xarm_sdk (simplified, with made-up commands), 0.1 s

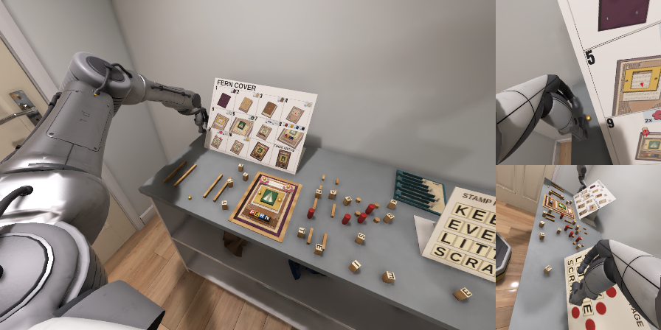R 499 -418 153, 0 0 -100, 50 87 0, 9, tips 17 33 122, 18 69 124, 7 47 80, -11 43 71. L 783 571 42, 6 -20 -98, -96 -27 -1, 10, tips 17 -32 123, 18 -69 123, 7 -47 80, -11 -44 71. Base. Head 26 41. Camera 131 36 540, 67 32 -66, 43 -90 0
right.set_servo_cartesian([499.1, -418.1, 153.1, -179.9, 0.1, 150.0])
right.set_gripper_position(76)
right.move_thumb(16.7, 32.7, 122.5)
right.move_index(17.9, 69.5, 123.8)
right.move_middle(7.0, 46.9, 79.8)
right.move_ring(-10.8, 43.2, 71.0)
left.set_servo_cartesian([783.2, 571.4, 42.5, -179.7, -12.0, -74.6])
left.set_gripper_position(79)
left.move_thumb(16.6, -32.0, 122.6)
left.move_index(18.3, -69.1, 123.2)
left.move_middle(7.0, -46.8, 79.9)
left.move_ring(-10.8, -43.5, 71.0)
base.move(0.0, 0.0, 0.0)
head.move(25.6, 41.3)

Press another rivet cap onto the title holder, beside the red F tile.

right.set_servo_cartesian([499.2, -418.4, 152.9, -179.9, 0.0, 150.0])
right.set_gripper_position(77)
right.move_thumb(17.0, 32.8, 122.5)
right.move_index(18.3, 68.8, 123.6)
right.move_middle(6.9, 47.1, 79.9)
right.move_ring(-10.9, 43.8, 70.2)
left.set_servo_cartesian([784.5, 570.4, 41.5, -179.4, -11.9, -74.7])
left.move_thumb(16.8, -32.0, 122.6)
left.move_index(18.3, -68.1, 123.1)
left.move_middle(6.9, -46.6, 79.5)
left.move_ring(-10.8, -43.5, 71.1)
base.move(0.0, -0.1, 0.0)
